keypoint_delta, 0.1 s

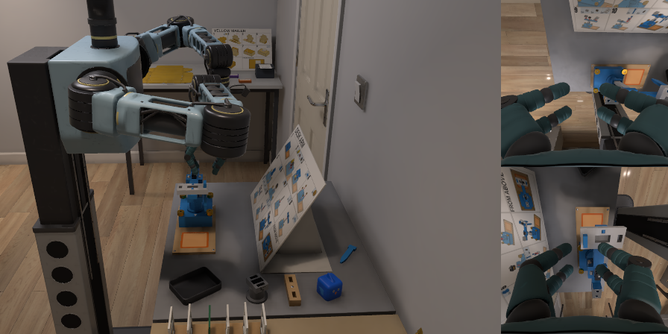R -112 539 1126, -3 100 -3, -100 -3 -8, 35, tips 19 -25 130, 19 27 131, -19 25 131, -19 -26 131. L -84 503 1341, 1 100 0, 7 0 -100, 34, tips 18 25 109, 19 -25 110, -19 -25 110, -19 25 109. Base. Camera 1572, 1 43 90, 100 -2 0

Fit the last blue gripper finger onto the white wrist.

R501497501495500499504500499t500499501i500499500m500500500r500500500 L496500500497499496497499505t500500499i500500500m500501500r500500500 B500500500
